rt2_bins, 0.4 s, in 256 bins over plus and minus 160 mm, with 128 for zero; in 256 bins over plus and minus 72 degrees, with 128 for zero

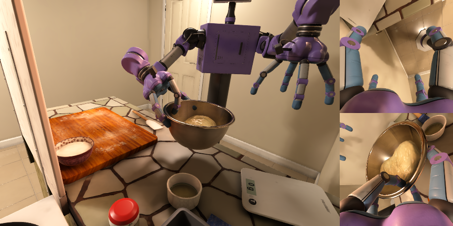R 705 -384 154, 49 65 -58, -35 -46 -82, 26, tips 0 24 149, 95 5 183, 0 69 178, -94 4 183. L 737 -27 237, 0 0 -100, -45 -89 0, 195, tips 0 110 179, 110 0 179, 0 -110 179, -110 0 179. Camera 1288 -481 384, -92 9 -37, 7 100 5

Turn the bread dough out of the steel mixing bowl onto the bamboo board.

0 129 128 142 128 128 128 241 128 128 128 128 126 128 129 129 128 128 127 128 128 128 128 128 128 128 0 128 128 128 128 128 128 128 128 128 128 128 128
